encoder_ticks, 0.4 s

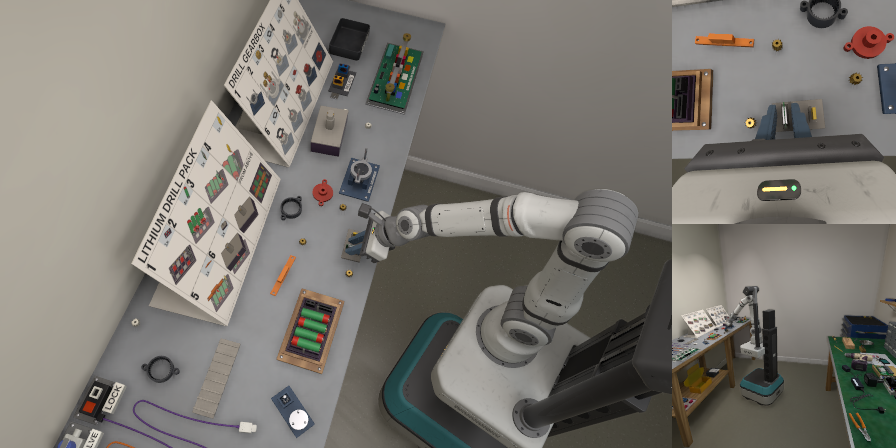R joints -8 0 136 40 12 -51, 500 90 43, 53 21 -82, 36 -93 0, 21. Torso joints 358. Camera 248 608 1187, 25 -42 -88, -81 -58 5
1961,2054,3594,2509,2188,1467,21,358

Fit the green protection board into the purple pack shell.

1962,2055,3595,2517,2187,1459,0,358
